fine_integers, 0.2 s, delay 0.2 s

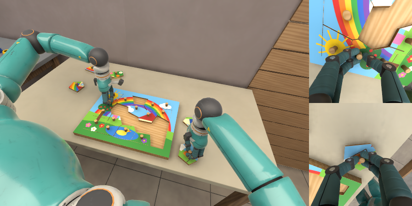R 453 -303 788, 0 0 -100, -61 -79 0, 2, tips 0 -11 146, 12 8 147, -12 8 147. L 450 135 798, 0 -1 -100, -81 -59 0, 2, tips 0 11 146, 12 -10 147, -12 -6 146. Base. Camera 124 -325 1325, 61 37 -70, 57 -82 6
45259,-30300,78769,29690,-10172,-44,188,0,-1092,14559,1151,780,14692,-1152,832,14683,45012,13528,79782,27919,-14243,59,236,0,1132,14551,1151,-1050,14678,-1152,-578,14623,0,0,0

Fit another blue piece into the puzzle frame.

45190,-29660,81639,29731,-10046,-27,0,0,-915,14492,1151,716,14648,-1151,744,14630,45094,13581,79683,27920,-14246,46,943,0,1557,14561,1151,-1445,14680,-1152,-982,14620,-2,2,0
